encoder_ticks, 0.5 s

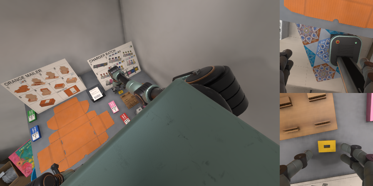R joints 32 2 49 1 -80 -75, 570 -252 45, 0 0 -100, 28 96 0, 54, tips 0 -36 146, 12 35 147, -12 35 146. L joints -30 14 133 13 -102 100, 251 269 141, 0 0 -100, 0 -100 0, 126, tips 0 75 145, 12 -74 147, -12 -74 147. Torso joints 870. Base. Camera 100 -47 817, 36 -35 -87, -69 -72 0
2407,2065,2600,2064,1137,1195,54,0,-36,146,12,35,147,-12,35,146,1703,2213,3567,2193,887,3187,126,0,75,145,12,-74,147,-12,-74,147,870,0,0,2048

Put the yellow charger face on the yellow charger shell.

2404,2065,2600,2063,1145,1198,55,0,-36,146,12,35,147,-12,35,147,1703,2212,3566,2193,886,3187,126,0,75,145,12,-74,147,-12,-74,147,870,0,0,2048
